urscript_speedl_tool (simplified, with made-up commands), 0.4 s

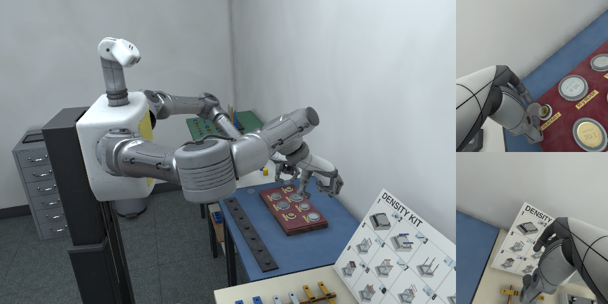R 221 558 920, 0 100 0, 100 0 -4, 30, tips 14 19 122, 16 83 123, 7 47 80, -11 43 71. L 202 785 1435, 4 100 -1, -99 3 -11, 14, tips 16 -30 122, 18 -71 124, 7 -49 68, -11 -47 60. Base. Camera 851, -3 40 91, 100 6 0

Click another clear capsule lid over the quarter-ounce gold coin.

right: speedl(in_tool([0.001, -0.001, -0.001, 0.00, 0.00, 0.00]), a=5)
right: rq_move(180)
right: set_thumb([0.000, 0.000, 0.000])
right: set_index([0.000, 0.000, 0.000])
right: set_middle([0.000, 0.000, 0.000])
right: set_ring([0.000, 0.000, 0.000])
left: speedl(in_tool([0.008, -0.008, 0.007, -0.13, 0.00, 0.00]), a=5)
left: rq_move(255)
left: set_thumb([0.000, 0.000, 0.000])
left: set_index([0.000, 0.000, 0.000])
left: set_middle([0.000, 0.000, 0.000])
left: set_ring([0.000, 0.000, 0.000])
set_base([0.000, 0.000, 0.000])
